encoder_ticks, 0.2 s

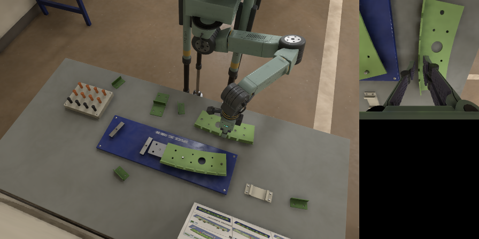R joints -88 102 76 115 74 97 60, 596 206 911, 0 0 -100, -100 -2 0, 18. Torso joints 603. Base. Camera 1084 222 1823, -45 -20 -87, -36 93 -3
1041,3204,2915,3359,2885,3155,2728,18,603,0,0,2048

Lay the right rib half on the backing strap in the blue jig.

1042,3196,2928,3367,2897,3147,2727,18,603,0,0,2048
